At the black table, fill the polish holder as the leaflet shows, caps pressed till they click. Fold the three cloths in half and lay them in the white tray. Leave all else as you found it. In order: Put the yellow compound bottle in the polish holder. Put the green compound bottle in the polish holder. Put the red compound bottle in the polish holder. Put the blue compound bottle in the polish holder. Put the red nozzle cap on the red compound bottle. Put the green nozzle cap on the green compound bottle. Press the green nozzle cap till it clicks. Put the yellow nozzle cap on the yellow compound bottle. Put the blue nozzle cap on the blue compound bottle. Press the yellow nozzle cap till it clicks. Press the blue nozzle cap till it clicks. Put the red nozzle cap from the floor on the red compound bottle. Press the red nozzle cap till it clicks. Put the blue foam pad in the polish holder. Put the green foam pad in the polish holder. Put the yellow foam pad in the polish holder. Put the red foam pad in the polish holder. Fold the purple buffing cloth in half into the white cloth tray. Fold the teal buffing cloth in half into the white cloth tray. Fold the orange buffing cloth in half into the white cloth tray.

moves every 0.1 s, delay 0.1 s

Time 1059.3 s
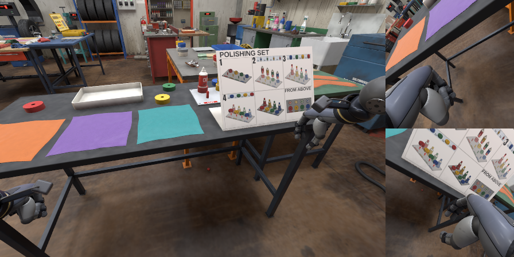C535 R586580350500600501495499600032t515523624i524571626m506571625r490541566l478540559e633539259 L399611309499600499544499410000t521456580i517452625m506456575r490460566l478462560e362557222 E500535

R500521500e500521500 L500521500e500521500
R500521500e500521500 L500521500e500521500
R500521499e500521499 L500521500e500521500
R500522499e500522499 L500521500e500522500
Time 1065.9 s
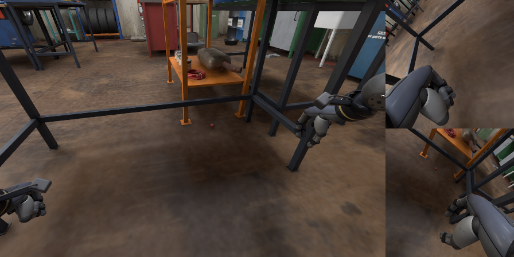C535 R586579350500600501495499600032t515523624i524571626m506571625r490541566l478540559e633538259 L399610309499600499544499410000t521456580i517452625m506456575r490460566l478462560e362557222 E500535

hold
hold
B502500498
B507500493
B515500486
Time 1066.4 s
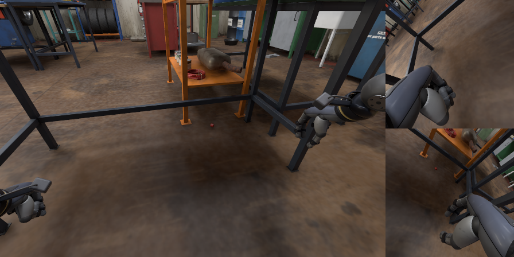C535 R586579350500600501495499600032t515523624i524571626m506571625r490541566l478540559e633538259 L399610309499600499544499410000t521456580i517452625m506456575r490460566l478462560e362557222 E500535

B523500477
R501501499 B531499469
L501500501 B539499462
B546498457
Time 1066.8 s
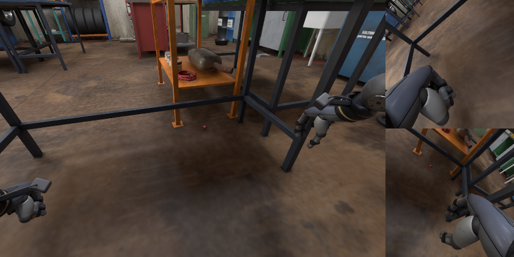C535 R586579350500600501495499600032t515523624i524571626m506571625r490541566l478540559e633539259 L399610309499600499544499410000t521456580i517452625m506456575r490460566l478462560e362557222 E500535

B552498451
R501500500 B557497445
B562497441
B566496437
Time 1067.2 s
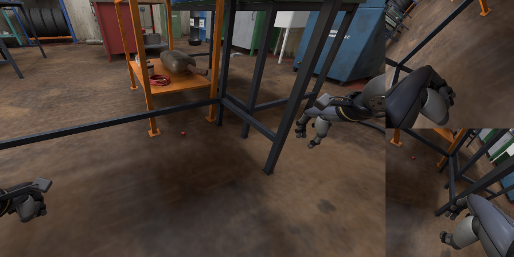C535 R586579350500600501495499600032t515523624i524571626m506571625r490541566l478540559e633539259 L399610309499600499544499410000t521456580i517452625m506456575r490460566l478462560e362557222 E500535

B568496435
B570495434
B571495434
B571495434
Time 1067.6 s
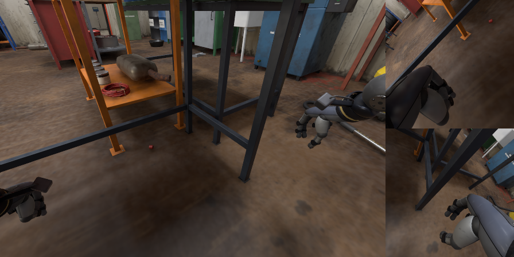C535 R586579350500600501495499600032t515523624i524571626m506571625r490541566l478540559e633539258 L399610309499600499544499410000t521456580i517452625m506456575r490460566l478462560e362557222 E500535

B569496436
B567496437
L500500500 B564496439
B560496442
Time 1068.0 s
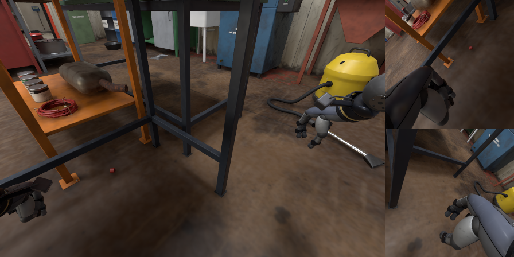C535 R586579349500600501495499600032t515523624i524571626m506571625r490541566l478540559e633539258 L399610309499600499544499410000t521456580i517452625m506456575r490460566l478462560e362557222 E500535

B555497449
B550497455
B543498461
R500500500 B536498467
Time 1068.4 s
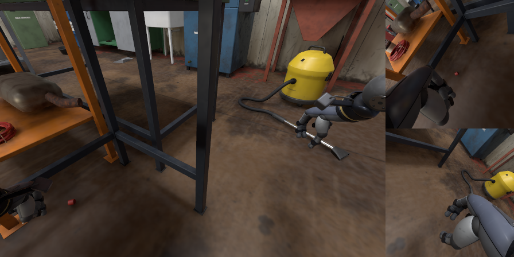C535 R586579349500600501495499600032t515523624i524571626m506571625r490541566l478540559e633539258 L399610309499600499544499410000t521456580i517452625m506456575r490460566l478462560e362557222 E500535

B528498474
R499500500 B520499482
L499500499 B511499491
R499499500
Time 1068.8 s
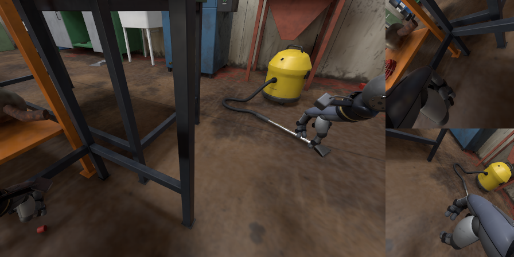C535 R586579350500600501495499600032t515523624i524571626m506571625r490541566l478540559e633539258 L399610309499600498544499410000t521456580i517452625m506456575r490460566l478462560e362557222 E500535

hold
hold
hold
hold
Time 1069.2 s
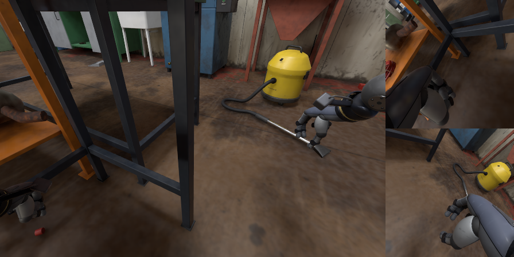C535 R586579350500600501495499600032t515523624i524571626m506571625r490541566l478540559e633539259 L399610309499600499544499410000t521456580i517452625m506456575r490460566l478462560e362557222 E500535

hold
hold
hold
hold
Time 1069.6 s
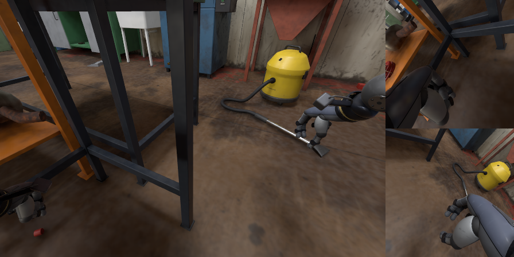C535 R586579350500600501495499600032t515523624i524571626m506571625r490541566l478540559e633539259 L399610309499600499544499410000t521456580i517452625m506456575r490460566l478462560e362557222 E500535

Lt500500501i500499500 B500500500
Lt500500511i499489503m500500506
Lt497512533i500468504m499494525
Lt495539542i503456502m499469545
Lt495551530i505461498m500446541l501499500
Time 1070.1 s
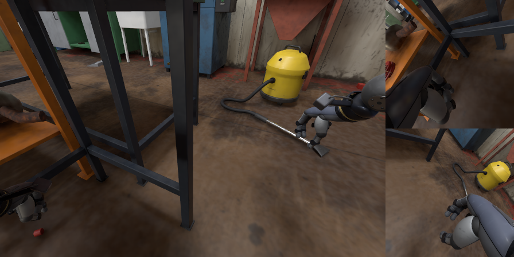C535 R586579350500600501495499600032t515523624i524571626m506571625r490541566l478540559e633539259 L399610309499600499544499410002t519460604i517432629m506455592r490460566l478462560e362557222 E500535

Lt497543510i506474496m501449522
Lt499523498i504485496m502466505
Lm501485500
Li501493498
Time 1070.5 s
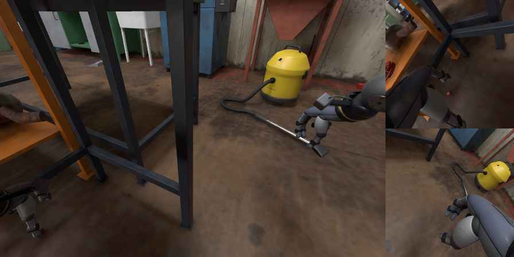C535 R586579350500600501495499600032t515523624i524571626m506571625r490541566l478540559e633539259 L399610309499600499544499410096t515510624i523400626m506397625r490460566l479461560e362557222 E500535

hold
hold
hold
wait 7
L498505500t500496501i500502500m500502500
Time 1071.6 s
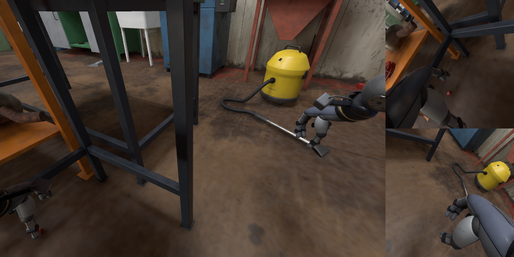C535 R586579350500600501495499600032t515523624i524571626m506571625r490541566l478540559e633539259 L399610309499600499544499410096t515512623i524394624m506394625r490460566l479461560e362557222 E500535

L495511501t500484502i500510501m500510500
L491517502t500483501i500514501m500512500
L489521502t500486500i500513500m500512500
L487526503t500489500i500512500m500512500
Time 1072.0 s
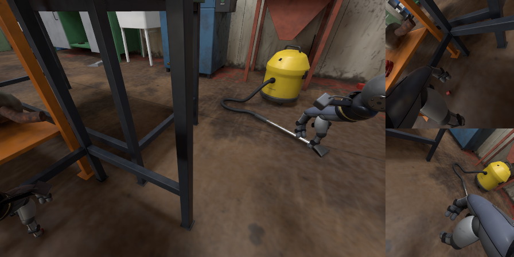C535 R586579350500600501495499600032t515523624i524571626m506571625r490541566l478540559e633539259 L396614310499600499544499410080t515499625i524404625m506402625r490460566l479461560e362557221 E500535

L486528503t500492500i500511500m500512500
L486529503i500505500m500510500
L486529503i500504500m500505500
L486529504501499500500t500498500i500501500m500501500
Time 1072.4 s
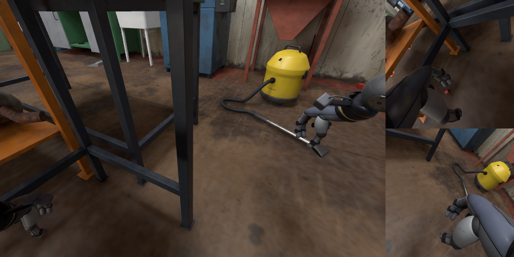C535 R586579350500600501495499600032t515523624i524571626m506571625r490541566l478540559e633539259 L391626311499600499544499410055t515488624i523418625m506417625r490460566l479461560e362556222 E500535

L485529503t500493500i500504500m500501500r500500498l500500498
L485529503t500499500i500501500r500500499l501500500
L486529503t500502500r500500501
L486529503m500501500r500500501l500500501
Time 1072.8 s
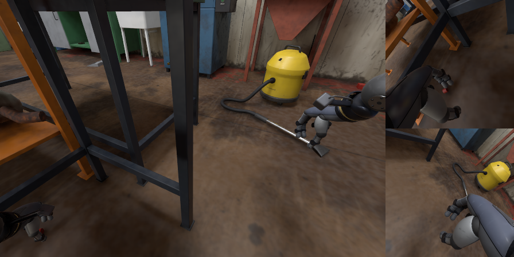C535 R586579350500600501495499600032t515523624i524571626m506571625r490541566l478540559e633539259 L384639312499600499545500411048t515483624i523421625m506419625r490460565l479461559e362557225 E500535

L485528504501500499500
L483528505
L482527505
L480524506
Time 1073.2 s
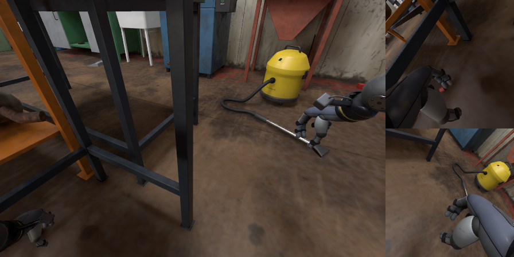C535 R586579350500600501495499600032t515523624i524571626m506571625r490541566l478540559e633539259 L378652314500600500545500411052t515487624i523420625m506420625r490460566l478461560e361558231 E500535

L478522507
L476520510
L475518510
L474516510
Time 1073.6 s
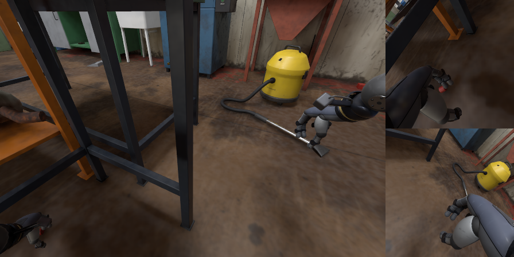C535 R586579350500600501495499600032t515523624i524571626m506571625r490541566l478540559e633539259 L368662317500600500545500411052t515487624i523420625m506420625r490460566l478461560e361560237 E500535

L474515511
L475513510
L478511509e502503516
L483509507
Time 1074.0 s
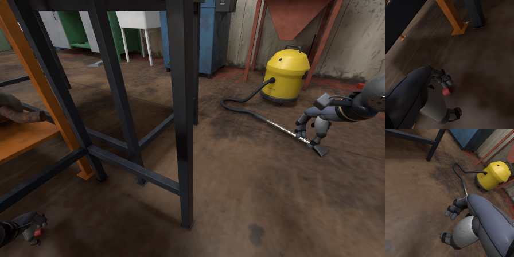C535 R586579350500600501495499600032t515523624i524571626m506571625r490541566l478540559e633539259 L357668322500600500545500411052t515487624i523420625m506420625r490460566l478461560e362563244 E500535

L488506506
L493504502
hold
hold
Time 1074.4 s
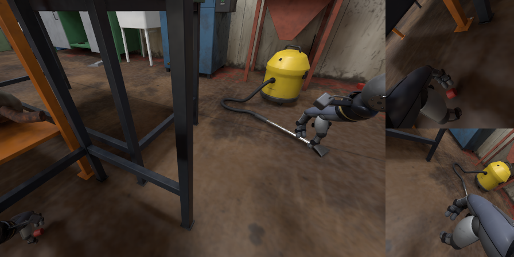C535 R586579350500600501495499600032t515523624i524571626m506571625r490541566l478540559e633539259 L352672324500600500545500411052t515487624i523420625m506420625r490460566l478461560e363564248 E500535

hold
Lt500498500i500501500m500501500
L499500501t500493500i500503500m500503500r500500499l501500499
L497501502501501501500t500498500i500501500m500501500r500500499l501500500
L496502502501503501500t500495500i500503500m500503500l500500499
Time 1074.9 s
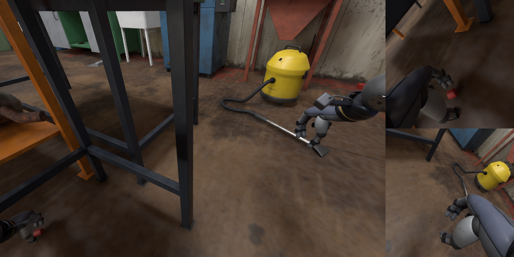C535 R586579350500600501495499600032t515523624i524571626m506571625r490541566l478540559e633539259 L351671324500600500545500411046t515483624i523422625m506421625r490460566l479461559e363564248 E500535

L495502502t500499500i500501500m500501500r500500501l500500501
L495501502501502500500t500495500i500503500m500503500r500500499l500500499
L496501502501503500500t500501500i500501500m500501500r500500501l500500501
L495502502501503501500
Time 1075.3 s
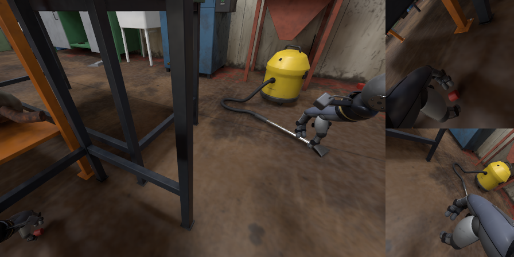C535 R586579350500600501495499600032t515523624i524571626m506571625r490541566l478540559e633539259 L349672325499600502541502409041t515480624i523424625m506424625r490460565l479461559e363565249 E500535

L495502503501502501500r500500501
L496502503501502500500
L496503503501502500500
L497504502
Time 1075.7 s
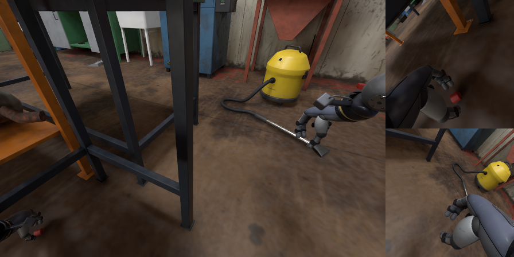C535 R586579350500600501495499600032t515523624i524571626m506571625r490541566l478540559e633539259 L347673327499600503538503408043t515482624i523424625m506424625r490460566l478461560e364566250 E500535

L498505501500501501500
L498505500
L499506500
L500505500
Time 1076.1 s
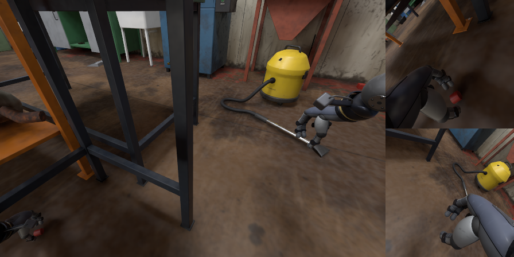C535 R586579350500600501495499600032t515523624i524571626m506571625r490541566l478540559e633539259 L346675327498600503537504407043t515482624i523424625m506424625r490460566l478461560e364568251 E500535

L500505501
L499506500
L499505500
L500503500
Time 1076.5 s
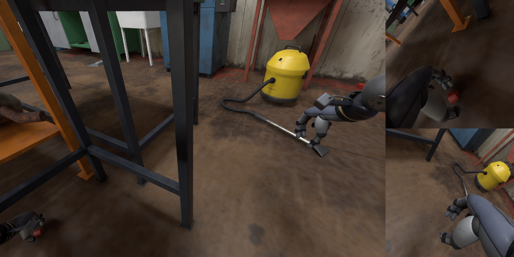C535 R586579350500600501495499600032t515523624i524571626m506571625r490541566l478540559e633539259 L346678327498600503537504407043t515482624i523424625m506424625r490460566l478461560e365570252 E500535

hold
L500501500
hold
L500500500
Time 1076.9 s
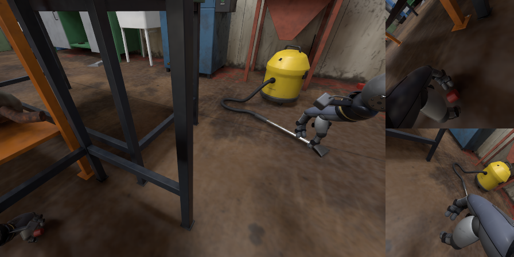C535 R586579350500600501495499600032t515523624i524571626m506571625r490541566l478540559e633539259 L346679327498600503537504407043t515482624i523424625m506424625r490460566l478461560e365571252 E500535

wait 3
L500501500
L500502500
L500503500
L500503500
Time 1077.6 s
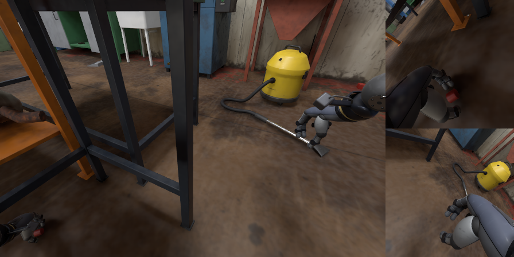C535 R586579350500600501495499600032t515523624i524571626m506571625r490541566l478540559e633539259 L346679327498600503537504407043t515482624i523424625m506424625r490460566l478461560e365571252 E500535

hold
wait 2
Lt500492500i500508500m500507500
Lt500488500i500512500m500512500
Lt500488500i500512500m500512500
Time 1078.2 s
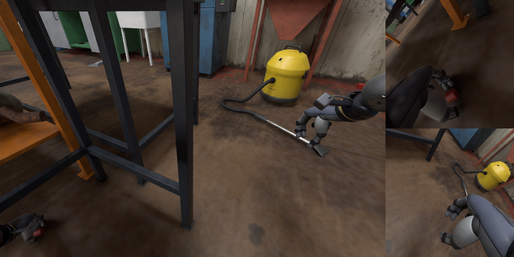C535 R586579350500600501495499600032t515523624i524571626m506571625r490541566l478540559e633539259 L346680327498600503537504407040t515481624i523426626m506425625r490460566l478461560e365572253 E500535

Lt500497499i500502499m500501499r500500499l501500499
Lt500493498i500504499m500503499r500500498l501500498
Lt501491497i499505498m500504498r500500497l501500497
Li499505499m500505499r500500497
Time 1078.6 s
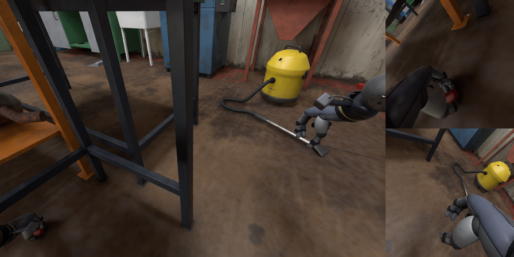C535 R586579350500600501495499600032t515523624i524571626m506571625r490541566l478540559e633539259 L346680327498600503537504407021t515471624i524435625m506434625r490460565l479461559e365572252 E500535

Lr500500497l501500497
Lr500500497
Lt500493499r500500497l500500498
Lr500500497l500500498
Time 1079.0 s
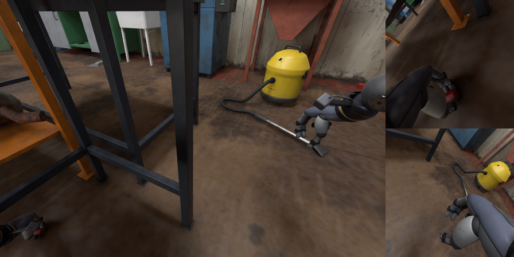C535 R586579350500600501495499600032t515523624i524571626m506571625r490541566l478540559e633539259 L346680327498600503537504407019t516469623i523436625m506436625r490460562l479461556e365572252 E500535

hold
Lt500492498i500505499m500504499r500499497l500499498
hold
hold
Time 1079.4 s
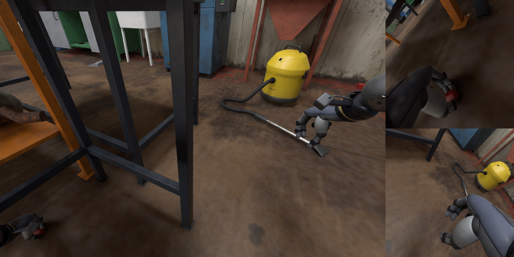C535 R586579350500600501495499600032t515523624i524571626m506571625r490541566l478540559e633539259 L346680327498600503537504407019t515470624i523436625m506436625r490460559l479460553e365572252 E500535

Lr499499499l500499499
hold
hold
L500495500t501492498r500499499l500499499
L501490500
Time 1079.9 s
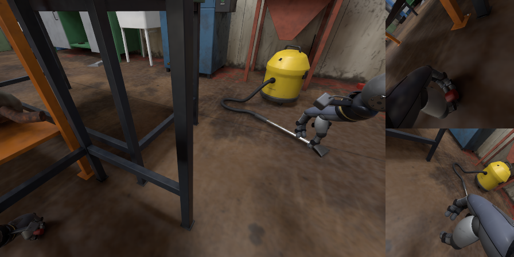C535 R586579350500600501495499600032t515523624i524571626m506571625r490541566l478540559e633539259 L346680327498600503537504407018t515470624i524436625m506436625r490459557l478459552e365572252 E500535

L503485499
L508483497500500499500
L514484493499499499500
L520487491499498499500
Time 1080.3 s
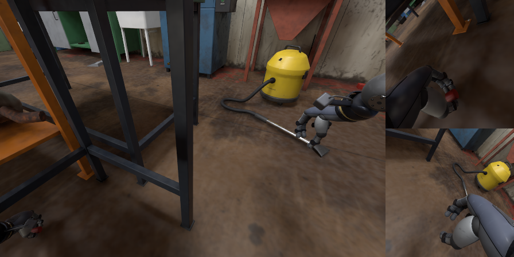C535 R586579350500600501495499600032t515523624i524571626m506571625r490541566l478540559e633539259 L349673326499600503537504407018t515470624i524436625m506436625r490458556l478458551e364567250 E500535

L523490490
L524491490499499499500
L524492490499498499500
L523492491499498499500
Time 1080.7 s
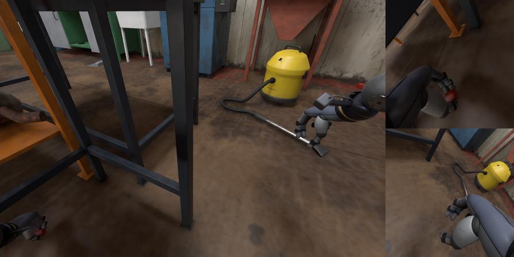C535 R586579350500600501495499600032t515523624i524571626m506571625r490541566l478540559e633539259 L359669322499600502539502408018t515470624i524436625m506436625r490458556l478458551e362563244 E500535

L522490491499498499500
L522486492
L519483493499499500500
L517480494
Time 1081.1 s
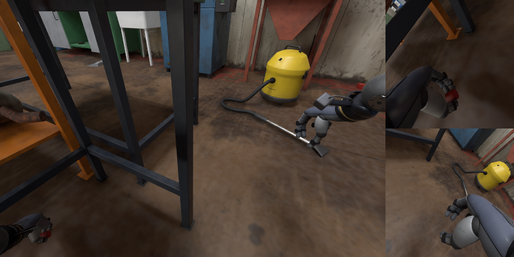C535 R586579350500600501495499600032t515523624i524571626m506571625r490541566l478540559e633539259 L368664318500600501542501409018t515470624i524436625m506436625r490458556l478458551e362561239 E500535

L515478495
L514477496
L514477496
L513477496
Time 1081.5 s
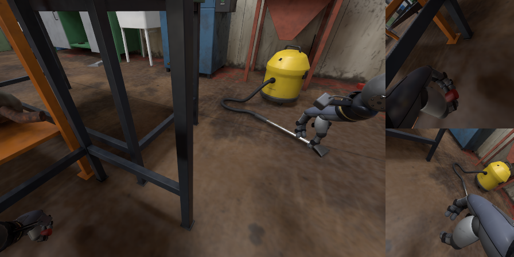C535 R586579350500600501495499600032t515523624i524571626m506571625r490541566l478540559e633539259 L375654316500600500542500409018t515470624i524436625m506436625r490458556l478458551e361559233 E500535

L513478496
L514477496500499499500
L513476496e501499488
L513477496e501500489
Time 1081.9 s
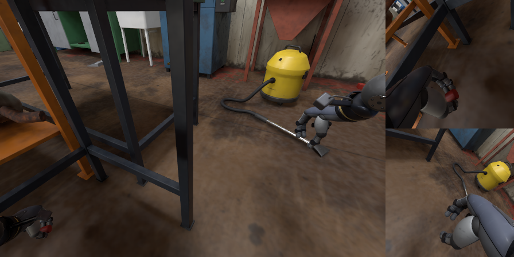C535 R586579350500600501495499600032t515523624i524571626m506571625r490541566l478540559e633539259 L381644314501600500543500410018t515470624i524436625m506436625r490458556l478458551e361557228 E500535

L514477496e500500490
L514477496e500499492
L513477496t502492498r500499500e500499493
L513477496e501500494
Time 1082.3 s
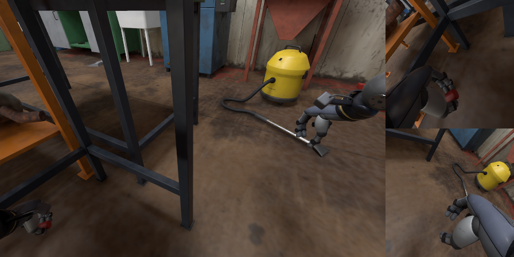C535 R586578350500600501495499600032t515523624i524571626m506571625r490541566l478540559e633539259 L386634312500600500543500410018t515470624i524436625m506436625r490458556l478458551e362556223 E500535

L513477496500499500500e501501495
L514477496
L514477496
L513477497
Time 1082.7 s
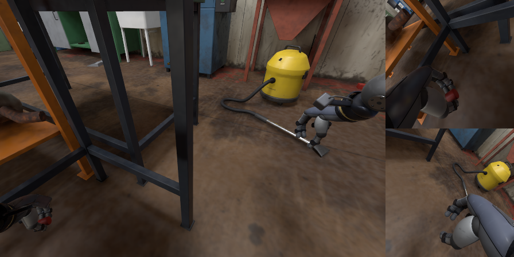C535 R586579350500600501495499600032t515523624i524571626m506571625r490541566l478540559e633539259 L392624311500600501544500410018t516470624i524436625m506436625r490457556l478458551e362556220 E500535

L512479497
L511481497
L508485497
L506490498
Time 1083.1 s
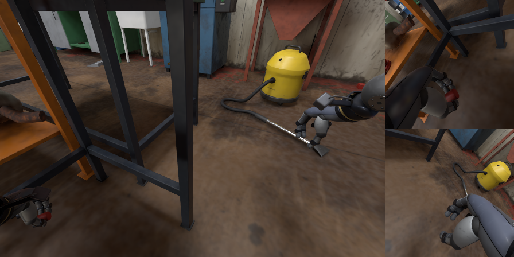C535 R586579350500600501495499600032t515523624i524571626m506571625r490541566l478540559e633539259 L397615309500600501544500410018t516470624i524436625m506436625r490457556l478458551e362556220 E500535

L503495499
hold
hold
hold
B496500504
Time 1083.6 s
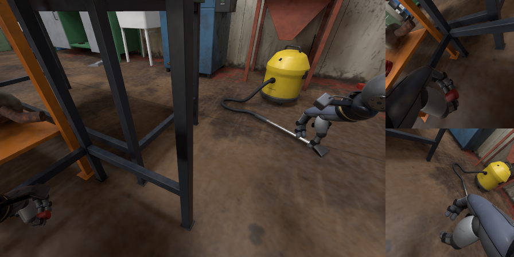C535 R586579350500600501495499600032t515523624i524571626m506571625r490541566l478540559e633539259 L398613309500600500544500410018t516470624i524436625m506436625r490457556l478458551e362556220 E500535

B488500512
B479500521
R499499500 L500500499500499500500 B471499529
B464499537
